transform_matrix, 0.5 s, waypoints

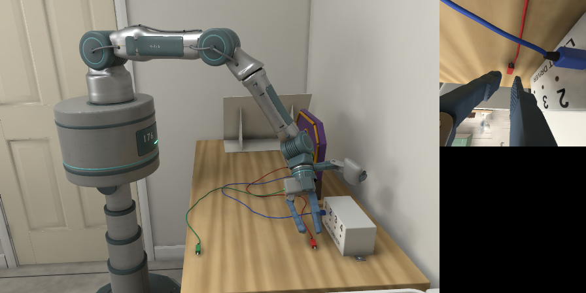R 748 -192 46, 28 -64 -71, 96 23 17, 23. Base. Camera 746 -1020 562, -28 90 -32, 96 29 -3
matrix: -0.054 0.960 0.276 0.748 0.732 0.226 -0.643 -0.192 -0.679 0.168 -0.715 0.046; gripper: 0.023
base: 0.000 0.000 0.000

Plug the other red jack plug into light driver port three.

matrix: -0.035 0.961 0.275 0.749 0.732 0.212 -0.648 -0.191 -0.681 0.179 -0.711 0.018
